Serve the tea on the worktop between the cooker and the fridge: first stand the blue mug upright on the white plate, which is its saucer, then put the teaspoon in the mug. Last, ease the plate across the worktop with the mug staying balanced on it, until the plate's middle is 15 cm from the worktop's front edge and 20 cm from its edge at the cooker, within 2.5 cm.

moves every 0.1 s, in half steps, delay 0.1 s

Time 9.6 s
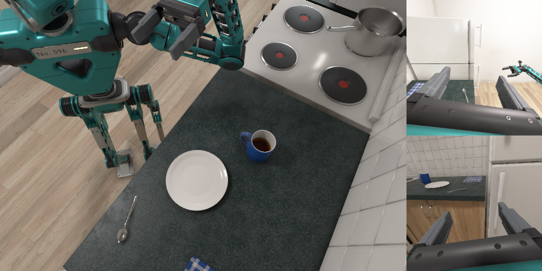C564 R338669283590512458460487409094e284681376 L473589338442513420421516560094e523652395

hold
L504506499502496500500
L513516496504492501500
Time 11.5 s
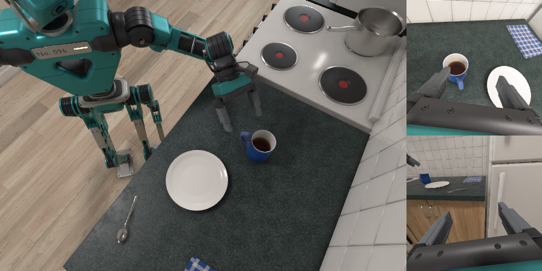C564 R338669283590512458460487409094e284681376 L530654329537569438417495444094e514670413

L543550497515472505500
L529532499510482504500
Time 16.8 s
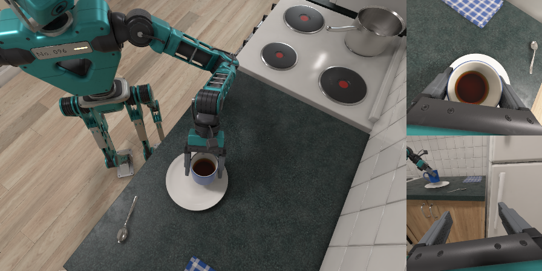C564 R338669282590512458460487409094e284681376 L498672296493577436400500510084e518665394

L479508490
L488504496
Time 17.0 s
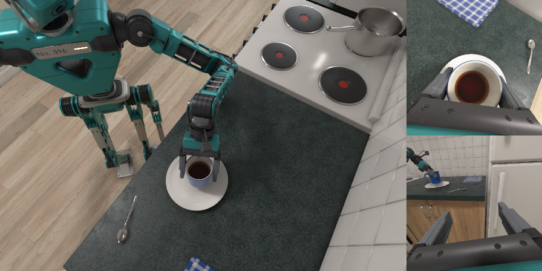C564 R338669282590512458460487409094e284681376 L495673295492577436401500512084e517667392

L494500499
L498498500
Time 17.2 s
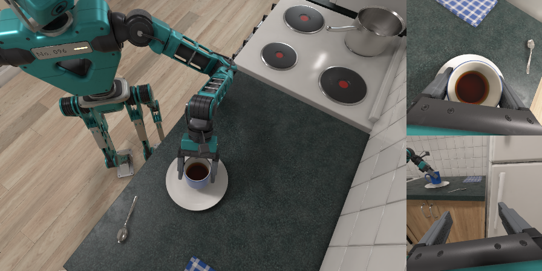C564 R338669283590512458460487409094e284681376 L494674294492577436401500511084e517667391

hold
hold
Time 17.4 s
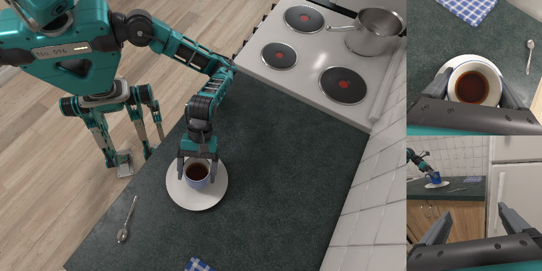C564 R338669282590512458460487409094e284681376 L494674294492577436401500511084e517667391

L500502502
L500508500
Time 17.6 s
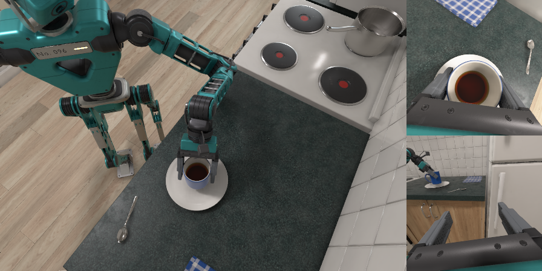C564 R338669282590512458460487409094e284681376 L494674294492577436401500511084e517667391

L498514500
L498520500
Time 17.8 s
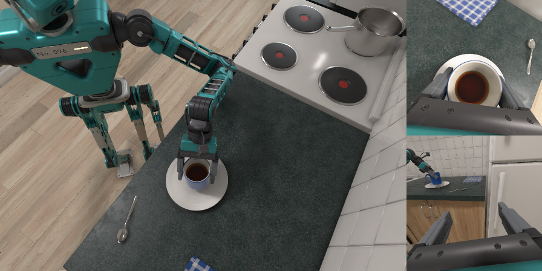C564 R338669282590512458460487409094e284681376 L494676294492577436401500511084e516668392

L498518500
L500514500
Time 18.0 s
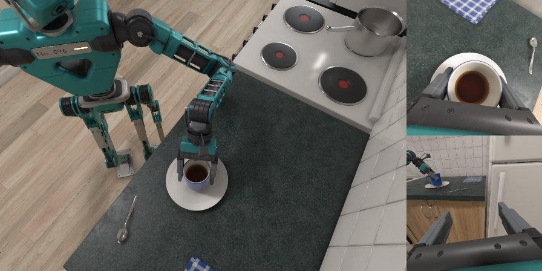C564 R338669282590512458460487409094e284681376 L493678294492577436401500511084e516668392

L500508502
L500506500500500500510
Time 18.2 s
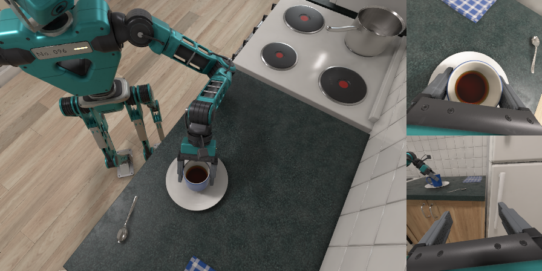C564 R338669283590512458460487409094e284681376 L493679294492577436401500511084e516669393

hold
hold
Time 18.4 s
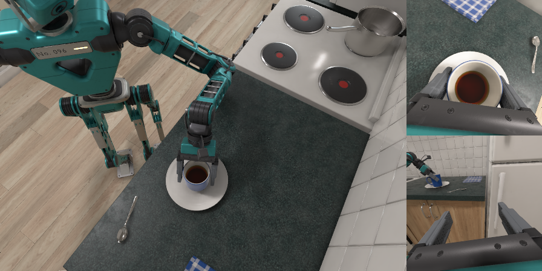C564 R338669283590512458460487409094e284681376 L493680294493577436401500511092e516669393

hold
hold
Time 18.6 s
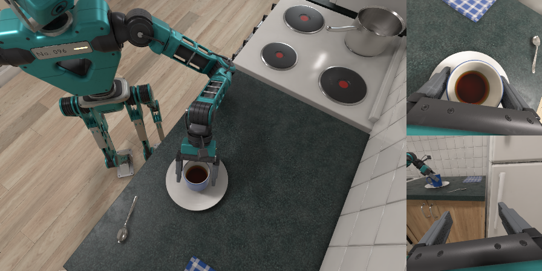C564 R338669283590512458460487409094e284681376 L493680294492577436401500511094e516669393

hold
L499494506
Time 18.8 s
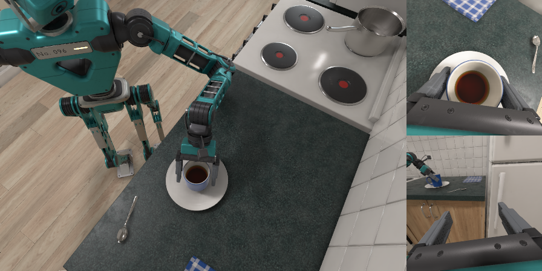C564 R338669283590512458460487409094e284681376 L493680294492577436401500511094e516669393

L500486512
L502474523
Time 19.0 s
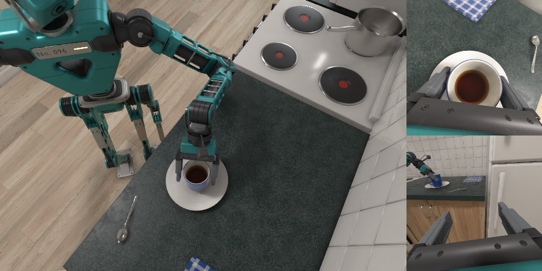C564 R338669283590512458460487409094e284681376 L493679295493577436401500511094e516669393

L505460531
L503448541
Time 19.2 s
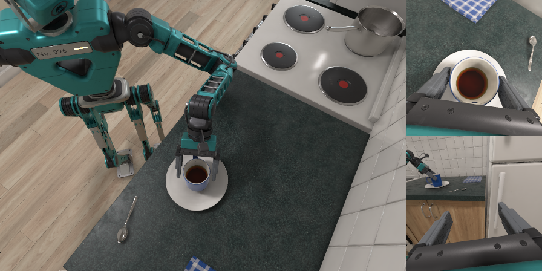C564 R338669283590512458460487409094e284681376 L494674299493577436401500511094e518666396

L499442544500500500460
L485448532502502500460
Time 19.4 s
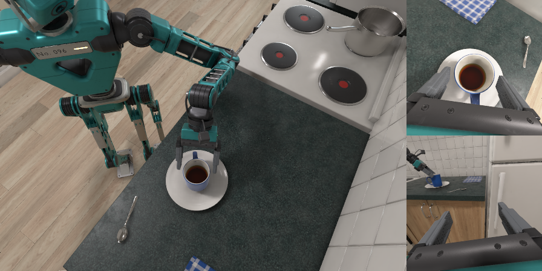C564 R338669283590512458460487409094e284681376 L494669302493576436401500511094e519664397

L467458513504504501460e505486470
L446474485504504499460e493500432
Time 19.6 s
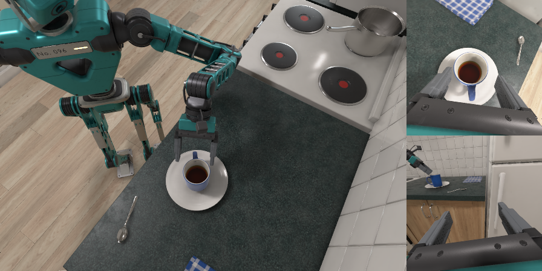C564 R338669283590512458460487409094e284681376 L491663305492577437401500513079e520661396

L427490462506504499460e482510404
L416500445506506499466e466514387
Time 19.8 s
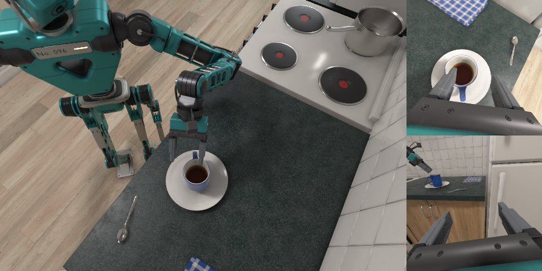C564 R338669283590512458460487409094e284681376 L483662301491579439401500514061e519662386

L413508441506506499500e455518391
L412520445506506499500e451520407
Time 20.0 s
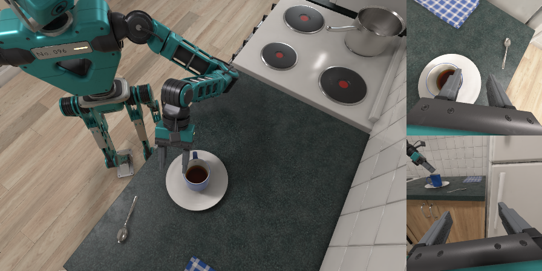C564 R338669283590512458460487409094e284681376 L475662297490580441401500516047e516663379

L413534451506506499500
L418550458506506499500
